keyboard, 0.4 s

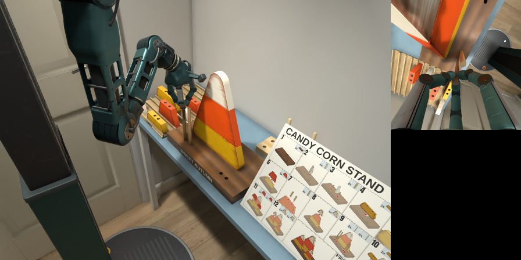R -52 570 851, 10 99 1, -86 10 -49, 5, tips 0 -10 151, 10 6 151, -10 6 151. Base. Camera 780, -1 63 78, 100 2 0

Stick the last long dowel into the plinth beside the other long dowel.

> f10 s1 z4
